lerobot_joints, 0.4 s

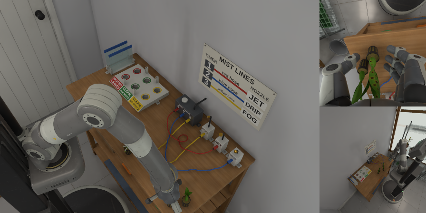R joints 37 38 1 119 11 20 -151, 464 -269 58, 13 1 -99, -9 100 0, 72, tips 0 -49 176, 30 46 178, 0 46 178, -30 46 178. Torso joints 877. Camera 239 -674 1258, 25 59 -77, 92 -39 0
{"j1.pos": 37.3, "j2.pos": 38.5, "j3.pos": 0.9, "j4.pos": 119.3, "j5.pos": 10.5, "j6.pos": 19.6, "j7.pos": -151.2, "grip.pos": 47, "thumb_x.pos": 0.0, "thumb_y.pos": -48.7, "thumb_z.pos": 176.0, "index_x.pos": 30.3, "index_y.pos": 46.3, "index_z.pos": 178.1, "middle_x.pos": 0.0, "middle_y.pos": 46.3, "middle_z.pos": 178.0, "ring_x.pos": -30.3, "ring_y.pos": 46.4, "ring_z.pos": 178.0, "t1.pos": 877.0}

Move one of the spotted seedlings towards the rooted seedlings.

{"j1.pos": 37.9, "j2.pos": 39.5, "j3.pos": 1.6, "j4.pos": 119.4, "j5.pos": 11.0, "j6.pos": 18.1, "j7.pos": -151.1, "grip.pos": 47, "thumb_x.pos": 0.0, "thumb_y.pos": -48.9, "thumb_z.pos": 176.2, "index_x.pos": 30.3, "index_y.pos": 46.6, "index_z.pos": 178.2, "middle_x.pos": 0.0, "middle_y.pos": 46.2, "middle_z.pos": 178.0, "ring_x.pos": -30.3, "ring_y.pos": 46.7, "ring_z.pos": 178.0, "t1.pos": 877.0}
